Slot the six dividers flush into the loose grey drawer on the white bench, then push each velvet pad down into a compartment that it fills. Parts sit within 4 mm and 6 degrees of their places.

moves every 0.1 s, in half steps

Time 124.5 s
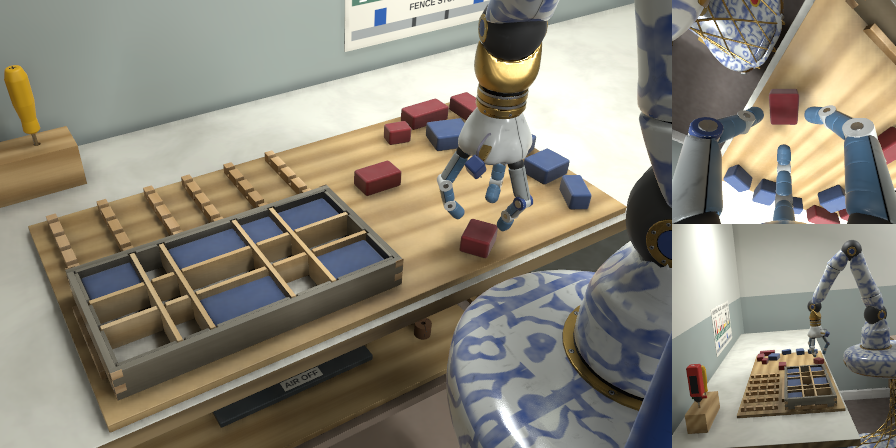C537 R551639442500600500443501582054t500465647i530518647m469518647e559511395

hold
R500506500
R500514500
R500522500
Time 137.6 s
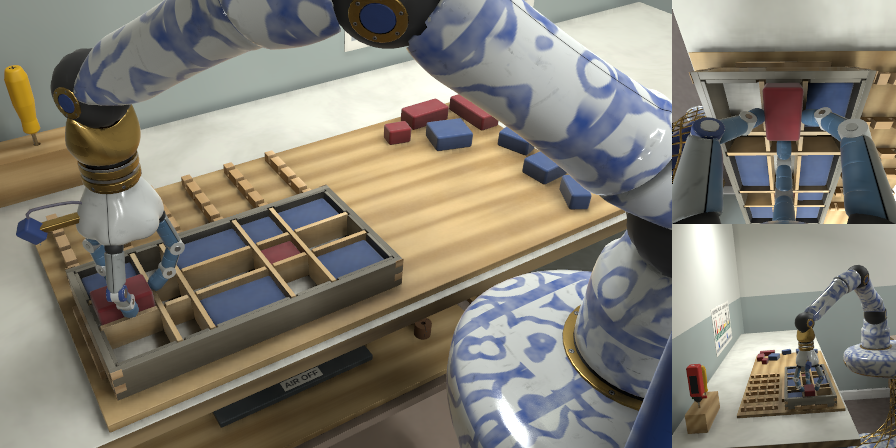C537 R444639402500600500500500600040t500468646i526515646m481511644e511540374

Rt500498500i502501500m498501500
R500502500t500496500i503502500m497502500
R500500500
Rt500499500i503501500m492504501
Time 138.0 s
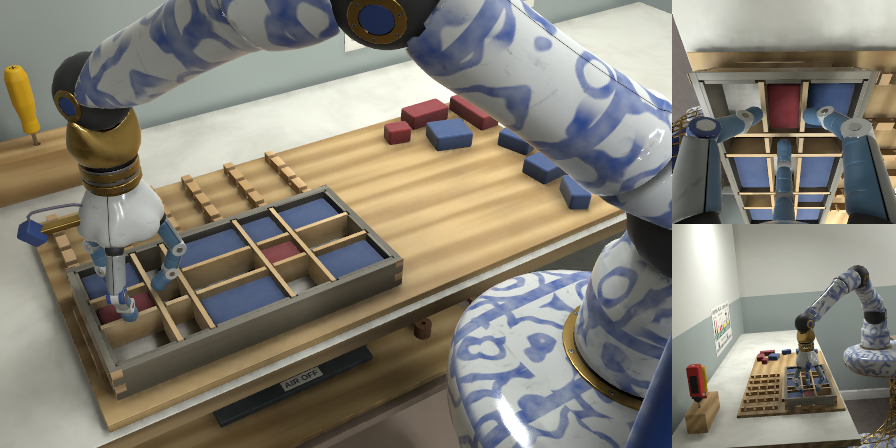C537 R444639402500600500500500600047t500464646i529517646m479513644e511541374

Ri502501500m492504502
R498492498500500502500m493504502
R495488497499500504500m495503501
R485488491496500509500
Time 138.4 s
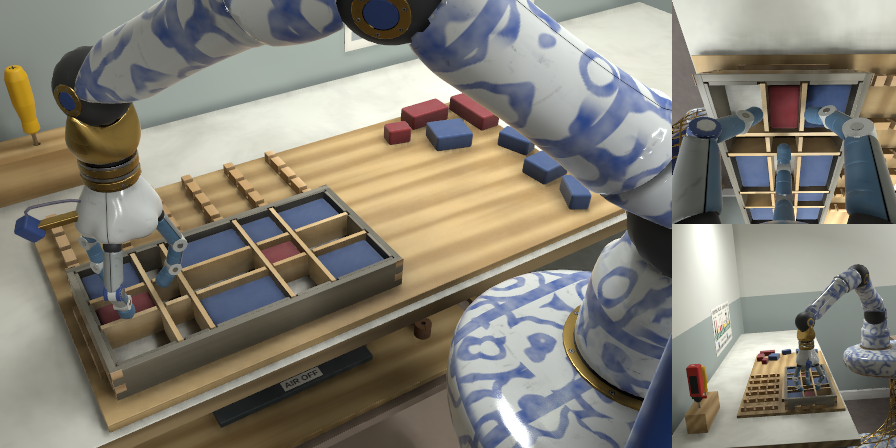C537 R443637401497600499500501600054t500465646i530517646m471517646e511540374

R475492485491500515500
R471492484490500518500
R469494482490500518500
R473500482491500516500
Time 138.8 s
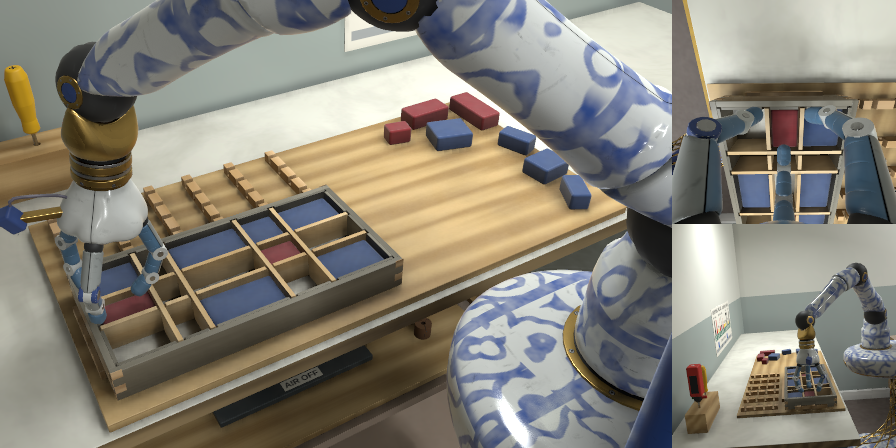C537 R437636397486599492499508600055t500465646i530518646m469518646e513538376

R476508487491500515500
R485514491494500511500
R496516497
R500512500
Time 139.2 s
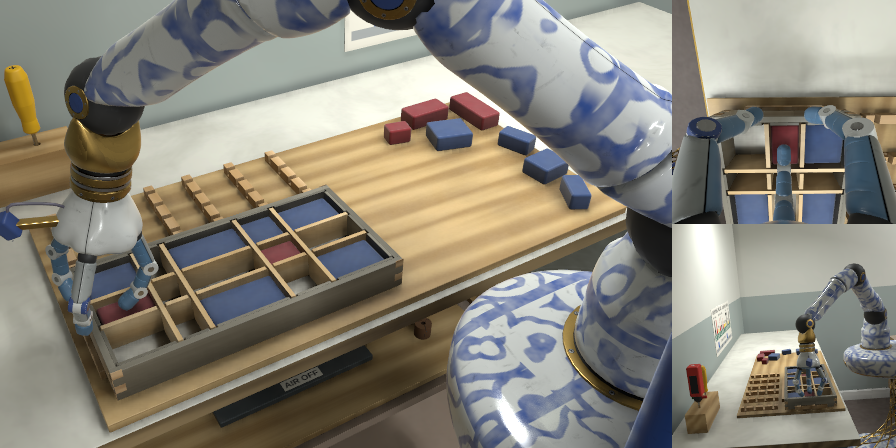C537 R433639395479597488498512599055t500465646i530518646m469518646e513539378

R500504500
hold
hold
hold
R502484502t500497500i503502500m497502500
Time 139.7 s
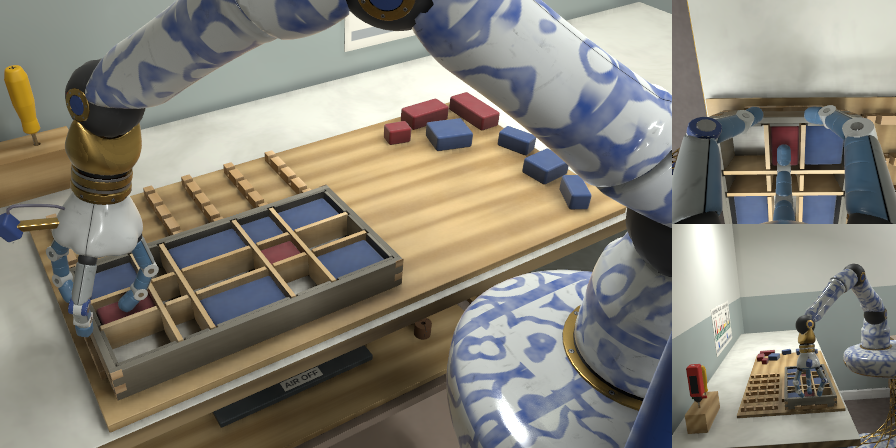C537 R433639395479597488498512599055t500465646i530518646m469518646e512539378

R507468505t500491500i508505500m492505500
R526462524500502498500e521476498
R548466544i506503500
R569478565501502496500
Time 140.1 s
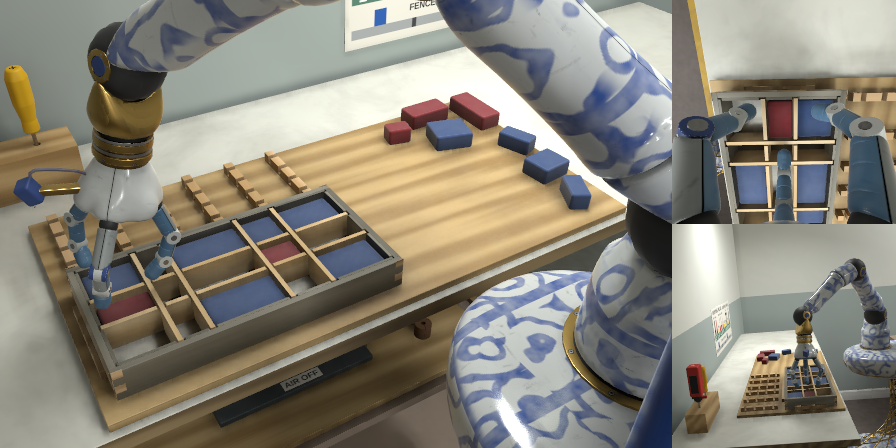C537 R441632402480597488500512599072t500456646i538522647m462522646e517533379

R582488578501504494500
R587496583501506494500
R591500586501506494500
R591500586502506492500
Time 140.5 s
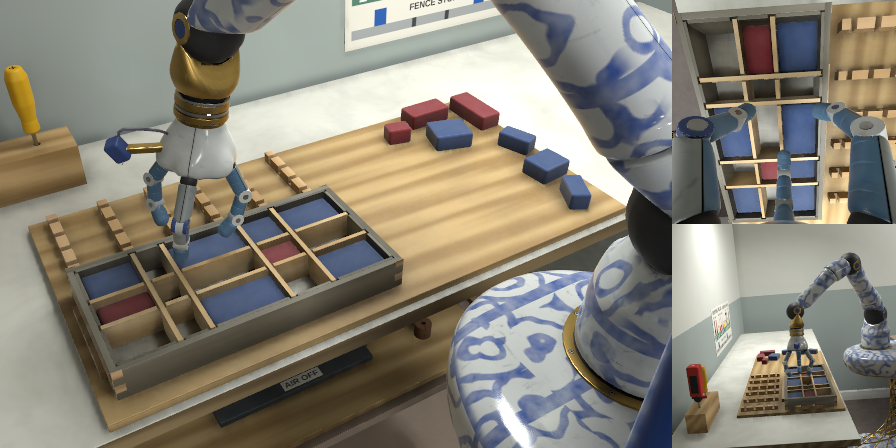C537 R460631421482598490504511599073t500456646i539522647m462522646e525527386

R591500586502506492500
R589500585504506493500
R589500585504506493500e519494526
R591498584502506492500e517498528
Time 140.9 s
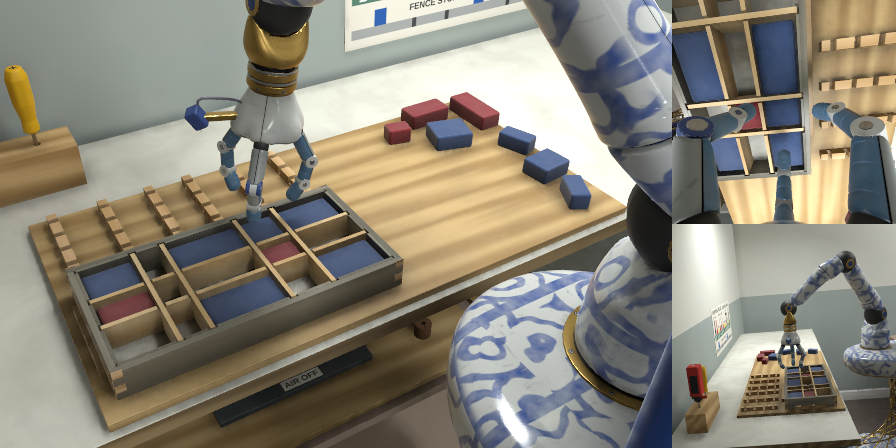C537 R480631440487599492509509599073t500456646i539522647m462522646e531524393

R591498584502508492500
R589500585504508493500
R589500583504506493500
R589500583504506493500
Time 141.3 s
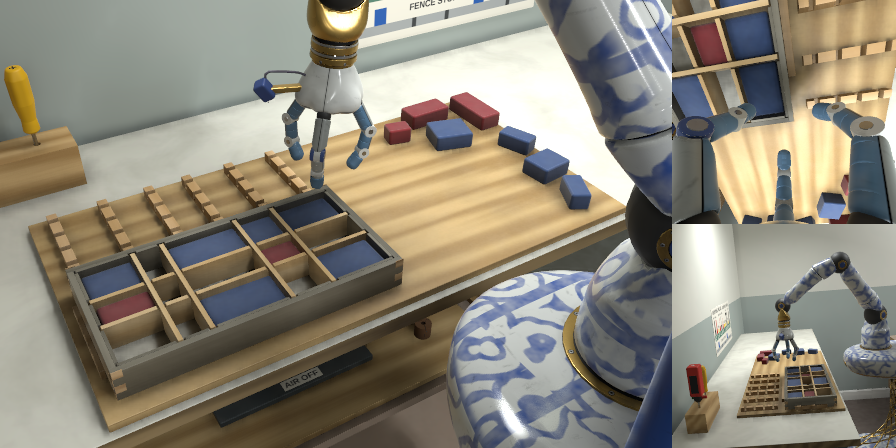C537 R499631459491599495515506599073t500456646i539522647m462522646e535524401

R591500586503506495500
R589500583501506494500
R589500583504506493500
R589500583504506493500
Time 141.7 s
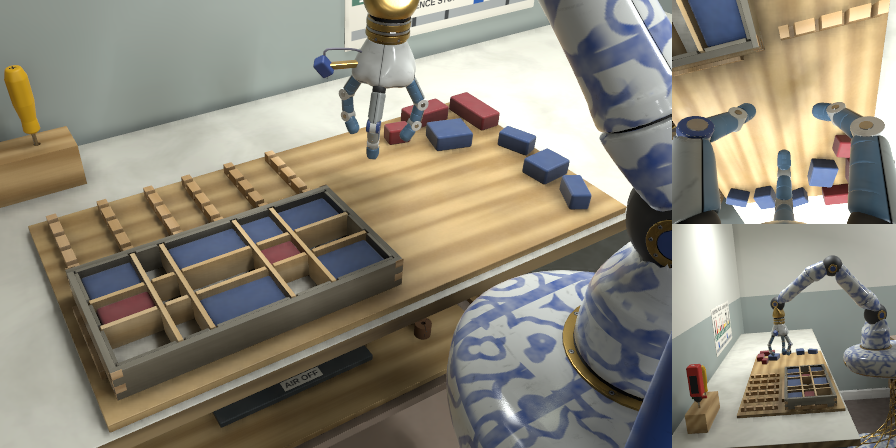C537 R516631476495600496519505598073t500456646i539522647m462522646e539528412

R589500585503506495500
R591502584503506495500e514530552
R589502583503508495500
R585504582505506495500
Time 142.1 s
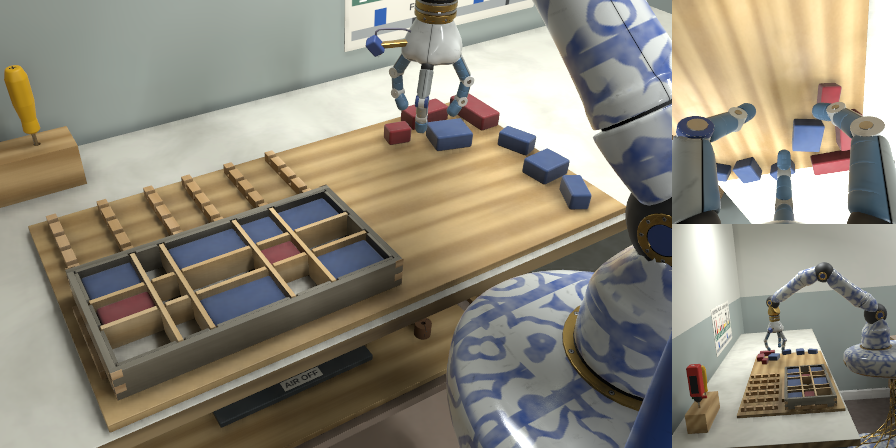C537 R538631498499600498525502597073t500456646i539522647m462522646e543534424

R584510578505504495500
R571520563503504496500
R552528547
R529530528
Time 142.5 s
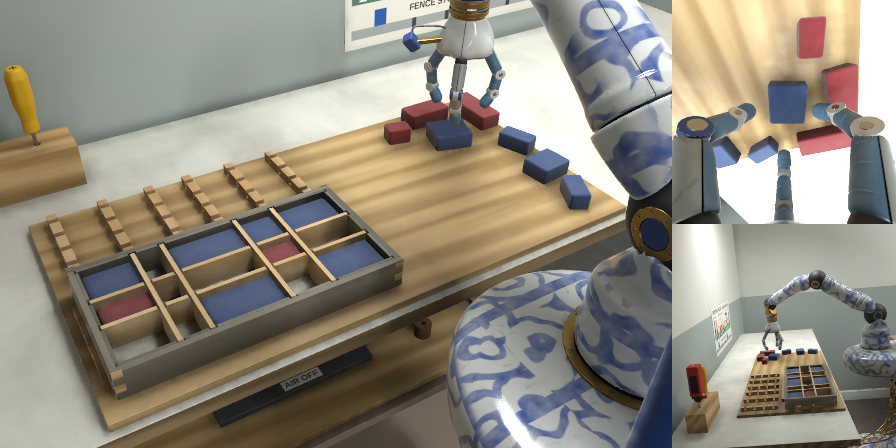C537 R551635510501600499527501596073t500456646i539522647m462522646e549543435

R512526513
R504516503
hold
hold
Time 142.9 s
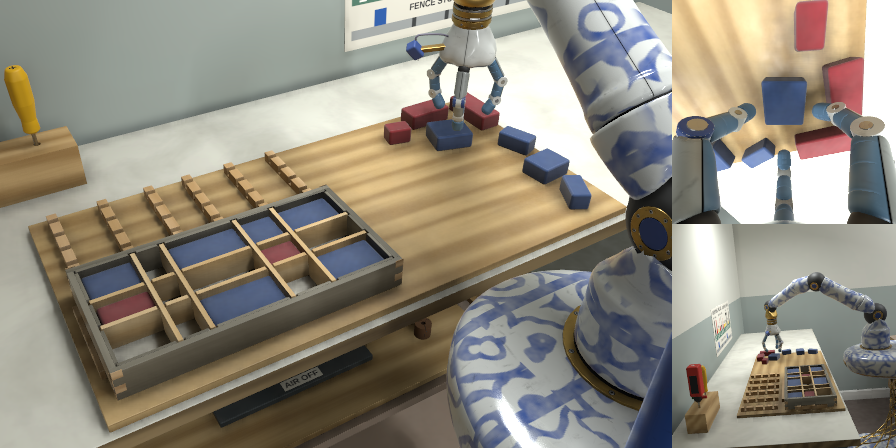C537 R553639512501600500527500596073t500456646i539522647m462522646e550546437

hold
R502506500
R504514501502502500500
R502520500
R500524498500500500500
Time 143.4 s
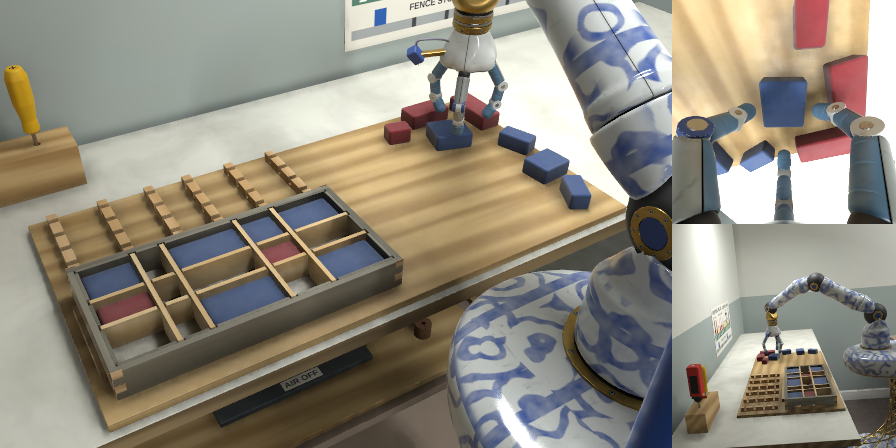C537 R553642512501600501528499596073t500456646i539522647m462522646e549546438

R500524498
R500522500t500502500i498499500m502499500
R500514500t500508500i493496500m507496500
R500508500t500501500i498499500m502499500
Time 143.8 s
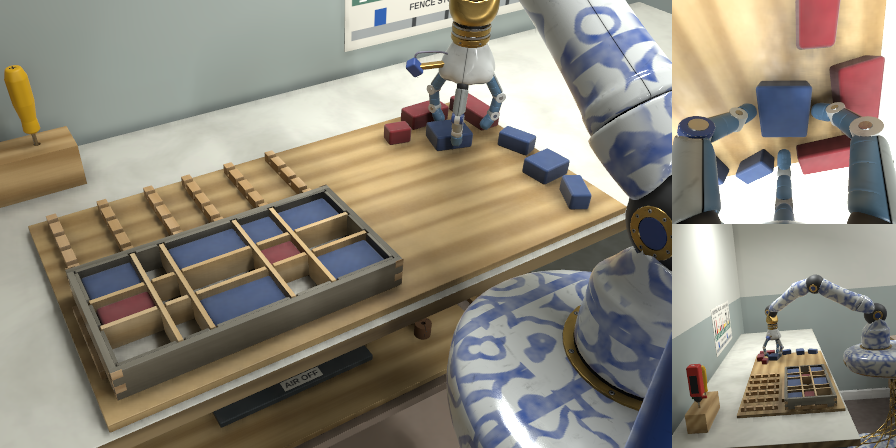C537 R553646512501600500527499596071t500457646i538522647m462522646e549548439

R500504500t500505499i493496499m507496499
R500502500t500508498i488493497m511494497
Rt500512498i486491496m513492497
hold
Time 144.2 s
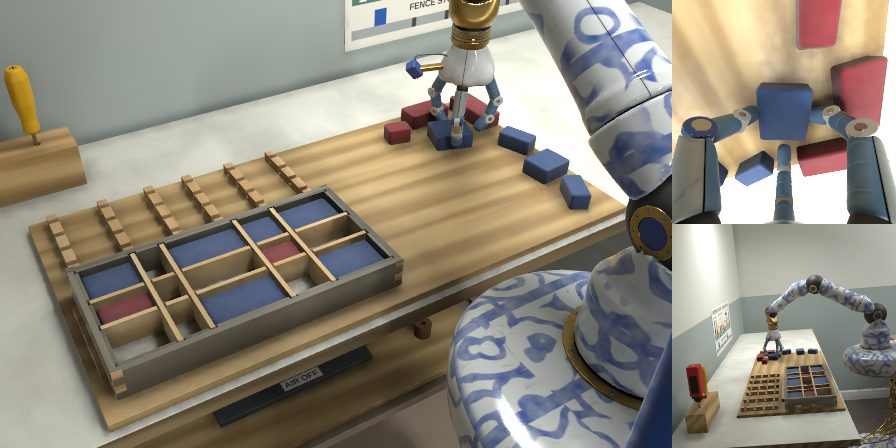C537 R553647512501600500527499596055t500461646i531521646m474515644e549549439

Rt500513497i488488496m508495498
hold
R500498500i489486496
R500484500m501500500
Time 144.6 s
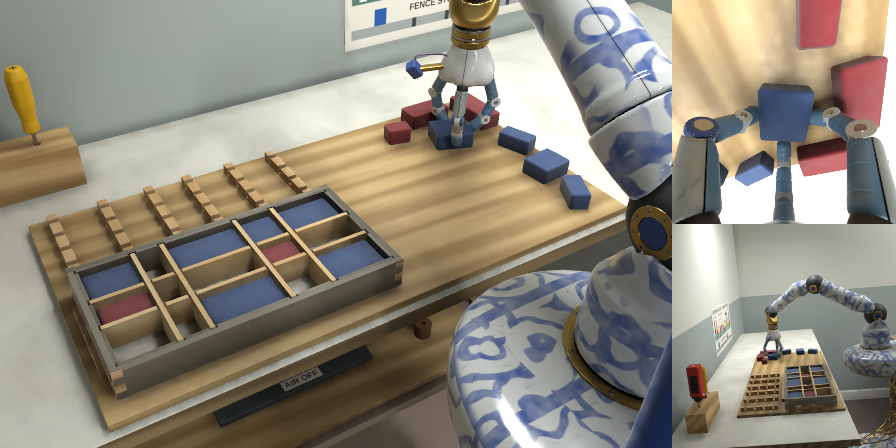C537 R553647512501600500527499596049t500462646i530522646m480511643e549549439

R500464500i490485496
R497442495
R487430485
R464438458i491484496
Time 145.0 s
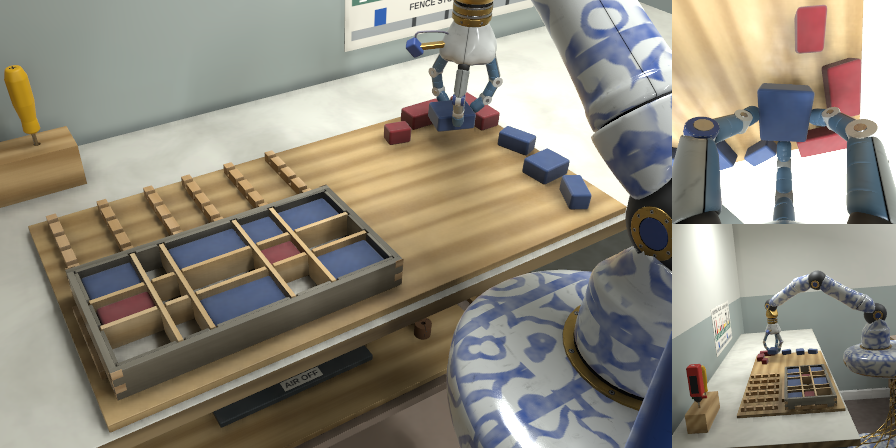C537 R552636510501600501527499596049t500462646i530522646m480512643e549542435

R440456431498498500500
R424476413498496500500e461450429
R419492408498496500500
R419498406498494500500
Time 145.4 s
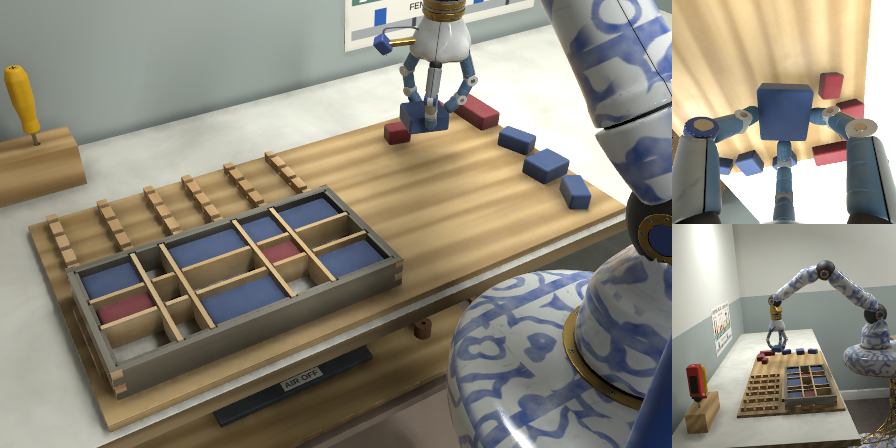C537 R537630493501600501525499597050t500462646i531521646m480512643e543531420

R421500407498492500500
R419500406498494500500
R419500406498494500500
R419500408498492500500
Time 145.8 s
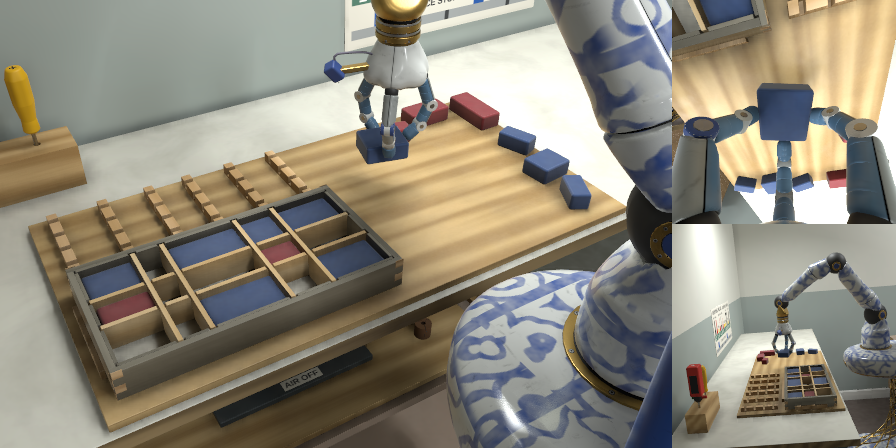C537 R520630471501600501520499598050t500462646i531521646m480512643e539524405

R419498408498492500500
R420498409500494500500i491484496
R421500407500494502500
R421500407498492502500
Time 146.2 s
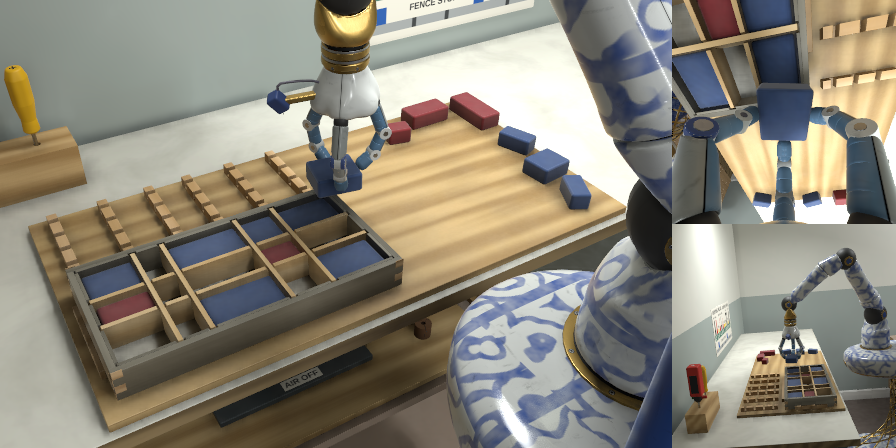C537 R503630451501600501515499599050t500462646i532520646m480512643e536521393

R419500408498492500500e479500451
R419500408498494500500
R419500406498494500500
R420498409500492502500
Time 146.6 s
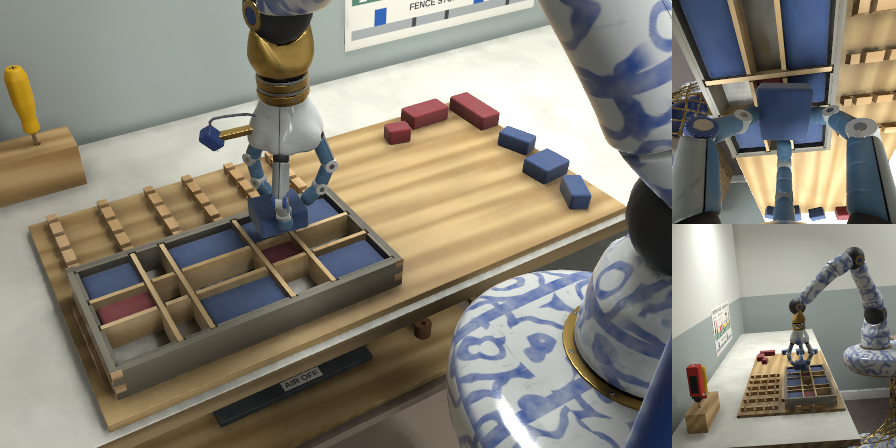C537 R485630430502600501509499600050t500462646i532520646m480512643e532521383

R420500409500492502500
R421500407498494502500
R421500407498494500500
R422500409500492500500
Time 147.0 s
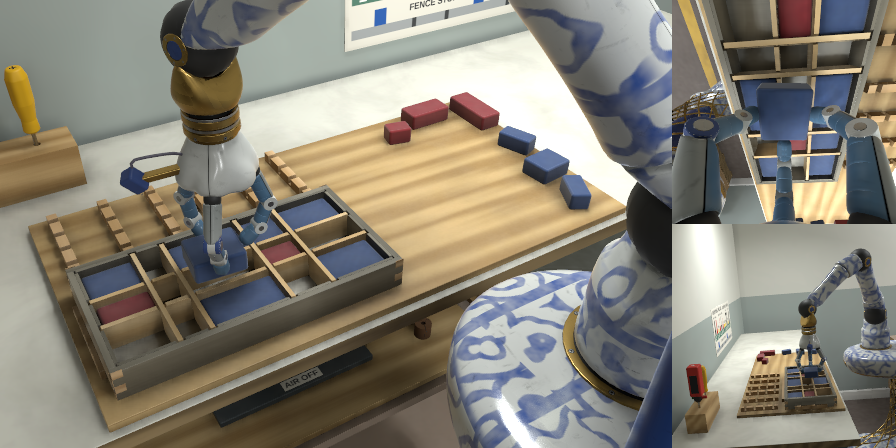C537 R470630411501600501505499600050t500462646i532520646m480512643e526524374

R426504414500494502500
R437508428498496502500
R450514443
R469518463500498502500
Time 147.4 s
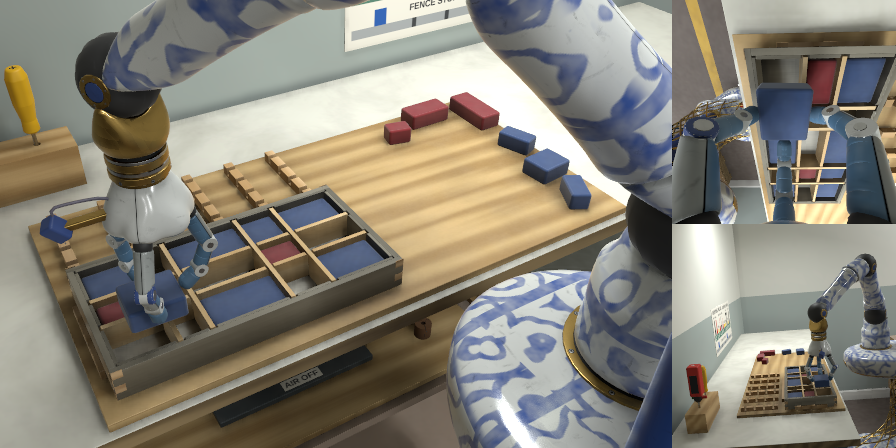C537 R454631392502600500501500600050t500462646i532520646m480512643e520530368

R486520481e487514485
R495512493
hold
hold
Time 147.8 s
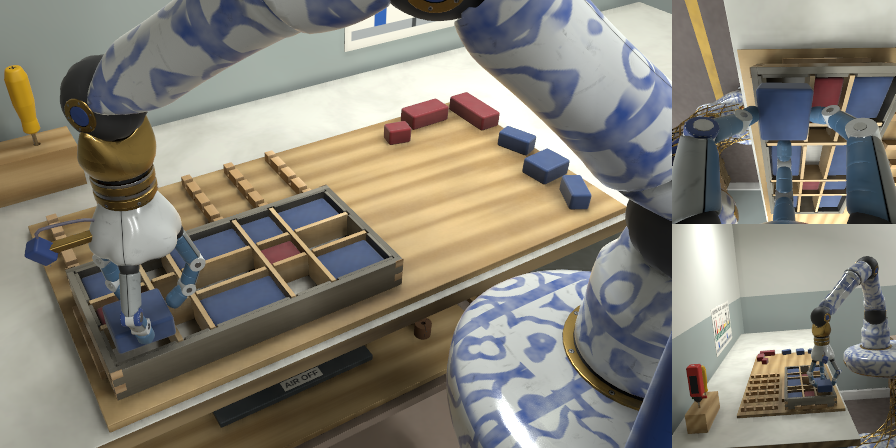C537 R452634390501600500500500600050t500462646i532520646m480512643e518532366

hold
R496504501500498498500
R493508503500496498500
R498514502500496498500
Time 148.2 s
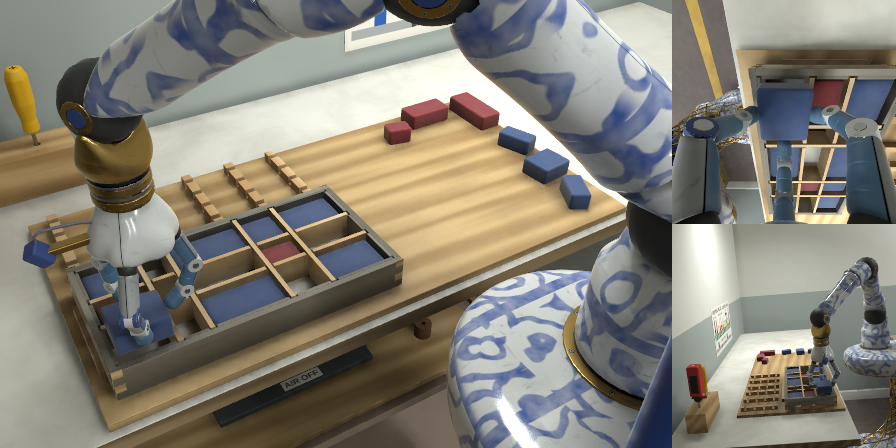C537 R451635390502600501499499600050t500462646i532520646m480512643e517533366

R500514500t500509498i492488497
R500512500t500503500i497496500
R500508500t500499500i501500500m499500500
R502508500t500499500i501500500m499501500
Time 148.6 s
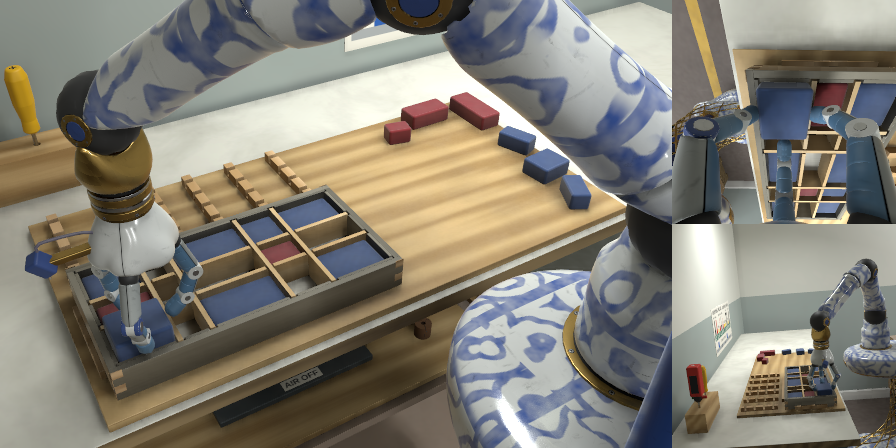C537 R451638390503600501498499600051t500461646i533521647m480512643e516535366

R500508500t500498499i501501499m498501500
R500506500i502501499m497502500
Rt500495500i505502500m492504501
Rt500494500i506502500m486508502
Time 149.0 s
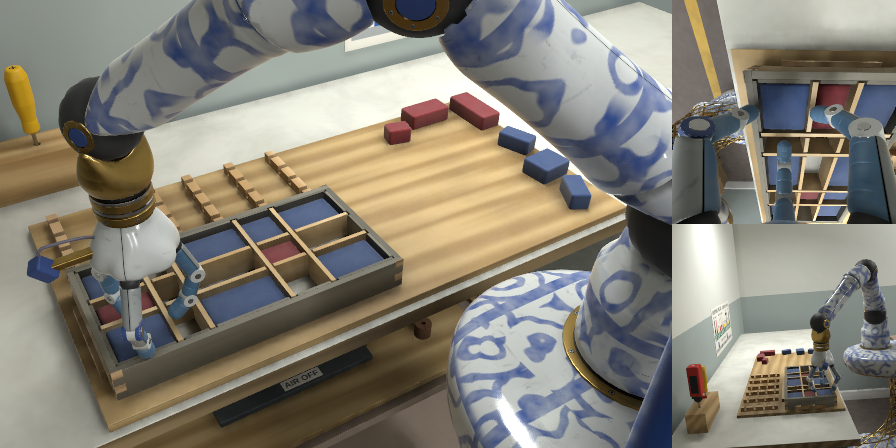C537 R451639390502600501498499600058t500458646i536522646m477514643e515535366

Rt500496501i503501501m486508503
R500498500500500502500t500500501i501499500m489506502
R493496496497500504500i500499500
R484492491496500507500t500501500
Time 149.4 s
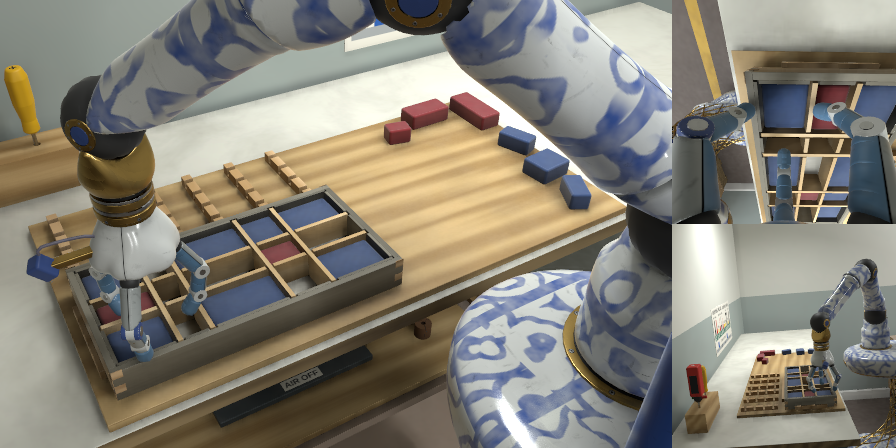C537 R451639389501600500498500600072t500455647i539523647m463521646e515535367

R473492482493500513500m498501501
R464492476491500516500
R460494478490502518500
R462498478490500518500
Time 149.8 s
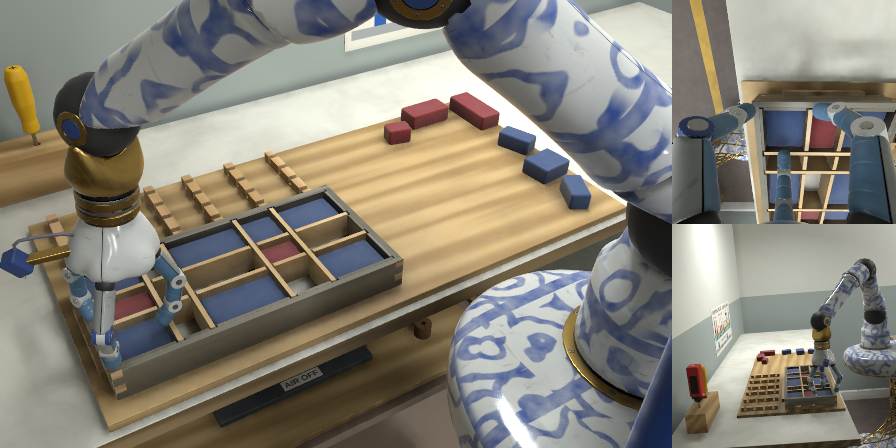C537 R443638384490599494498506600074t500455647i539522647m461522647e516534368

R473506482493500513500
R485516491496500507500
R495516497
hold
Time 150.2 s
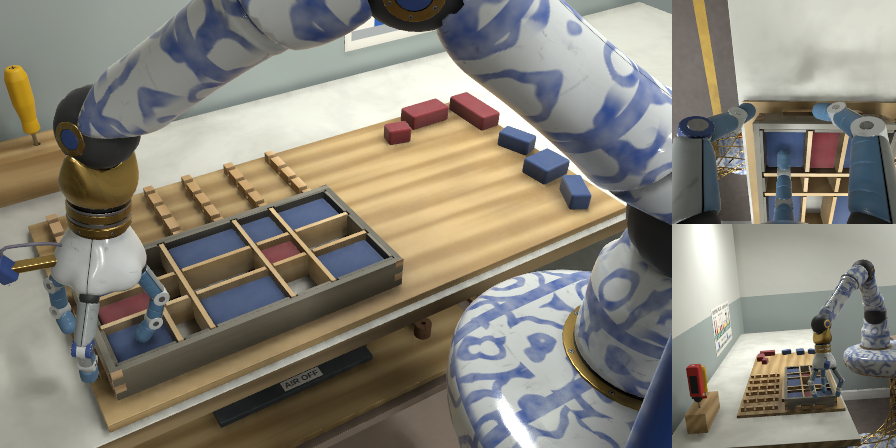C537 R439640382484598490497509600073t500455647i539522647m461522647e515535369

hold
R500486500t500502500i499499500m501499500
R503470505t500505500i496497500m504498500
R520462522500504502500
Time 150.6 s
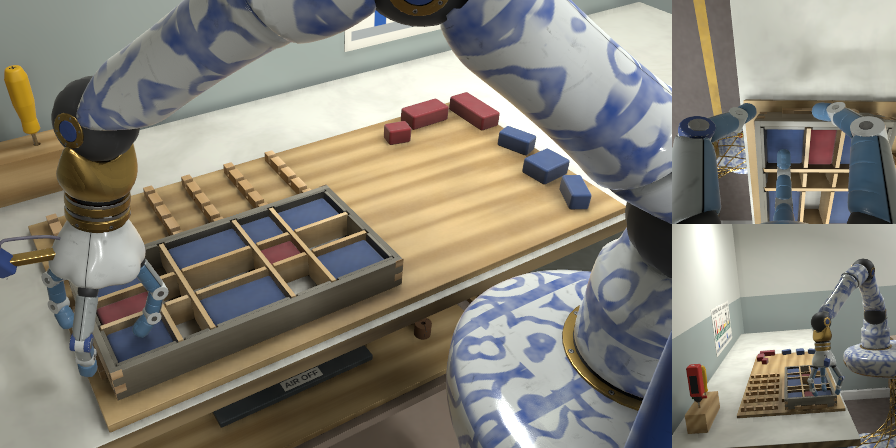C537 R439637382484598491497509600070t500457647i538522647m462521647e516534369

R542464545498506500500t500505500i496498500m504498500
R562474568498512498500t500505500i495498500m504498500
R575488582499518496500i495498500m504498500
R582494588497524493500t500503499i496498499m504498499
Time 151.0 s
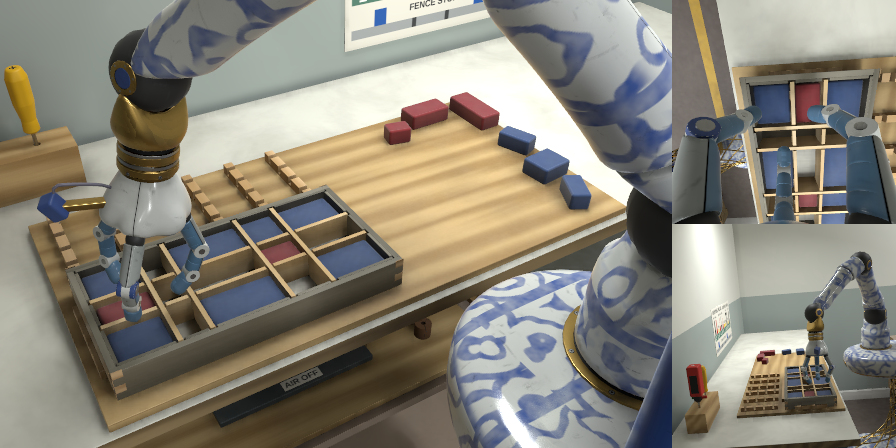C537 R451631396484598491506510599059t500463647i533519647m467519646e524526375

R584498590497528493500t500507498i492495498m508495498
R584500590497530493500t500502500i498499500m501499500
R584500590498532491500t500504499i495497499m505497499e520490522
R584500590498532491500t500497501i503502501m497502501e516494522
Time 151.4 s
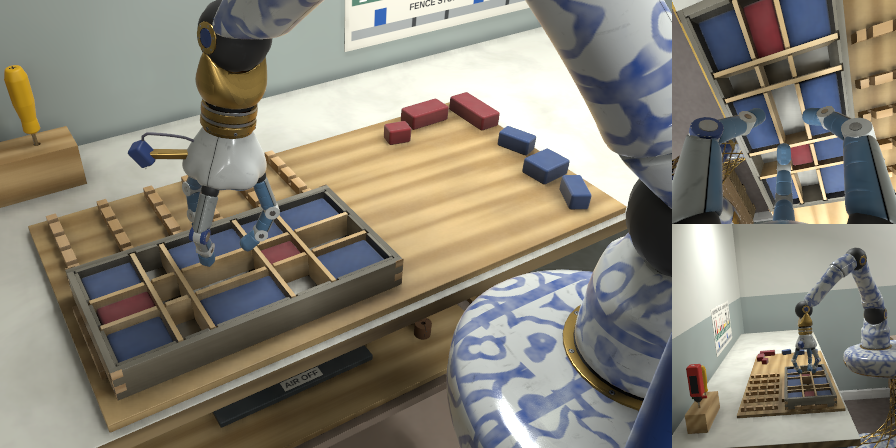C537 R469631416486599492529512595049t500467646i528516646m472516646e530522382

R582500590500532492500
R584500590499532494500
R584498590499532494500
R584498590499532494500
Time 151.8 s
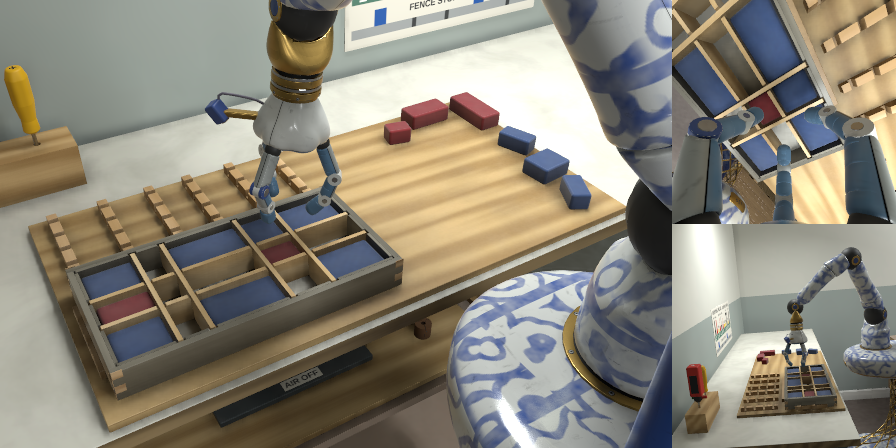C537 R485631434488599494549512586054t500465646i530518646m470518646e534521389

R582500590499532494500
R584500590499532494500
R584500588499532494500
R582500588499532494500
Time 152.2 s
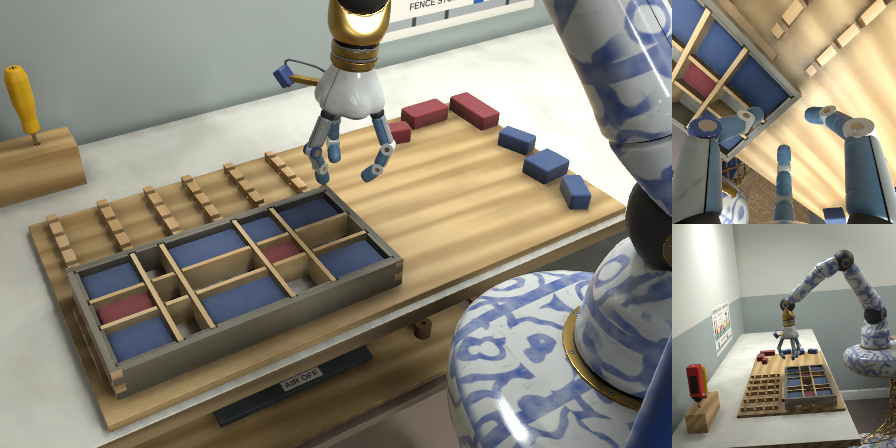C537 R506631457491599495572510569054t500465646i530518646m469518646e536523398

R582500590501532494500
R584500590501532494500e496526550
R584500588501532494500
R582500588501532494500
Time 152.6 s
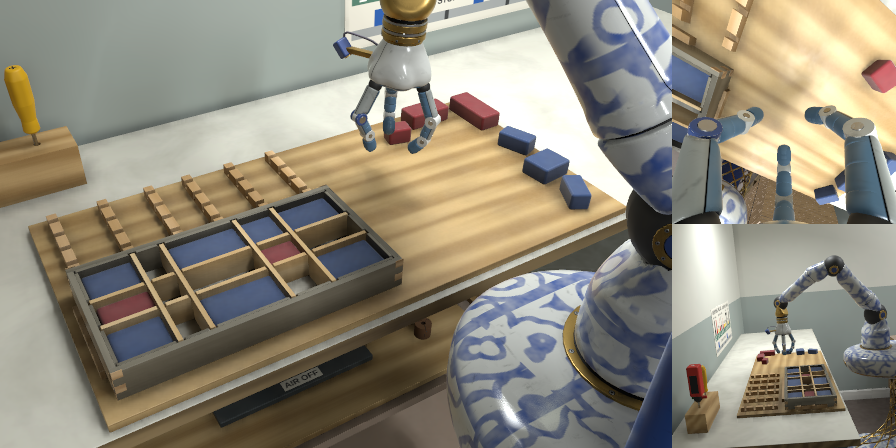C537 R524631477494600496587507549054t500465646i530518646m469518646e535529410

R584500590503532495500
R584500590503532496500
R582500588503532496500
R582502588503530496500
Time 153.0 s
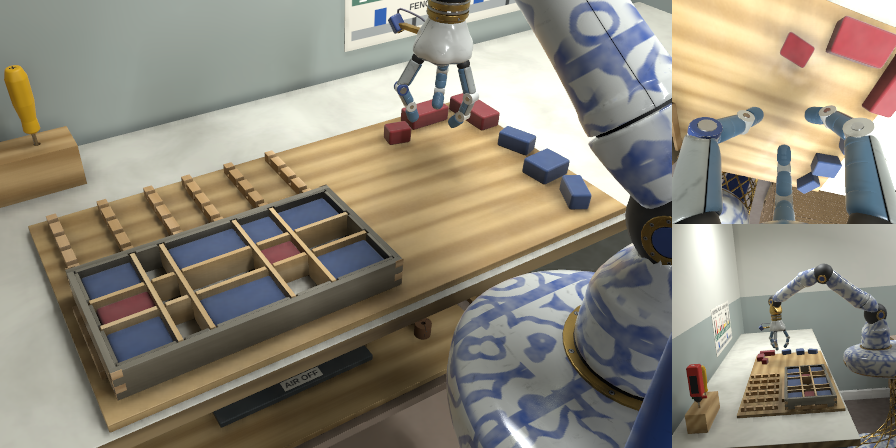C537 R542631498497600498596503526054t500465646i530518646m469518646e539537424

R582502588503530496500
R580506588503528496500
R575510582503522496500
R564520568504516499500
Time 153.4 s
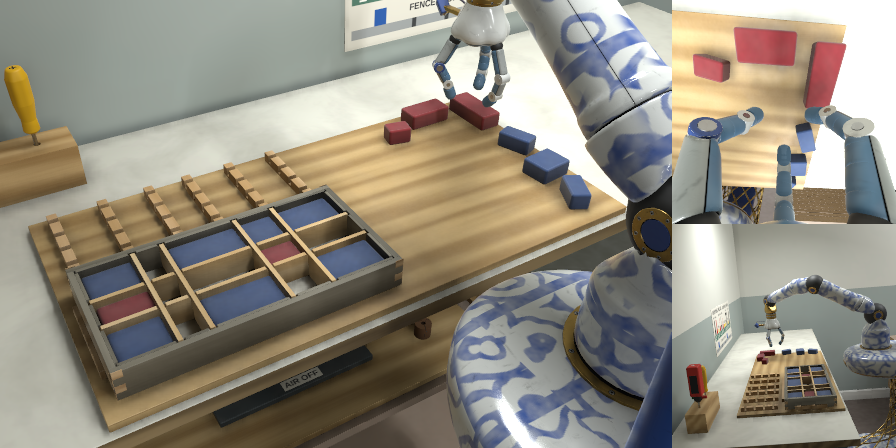C537 R559632517500600499600500506054t500465646i530518646m469518646e548550440

R547530550504512501500
R527530530
R511526515
R501514504
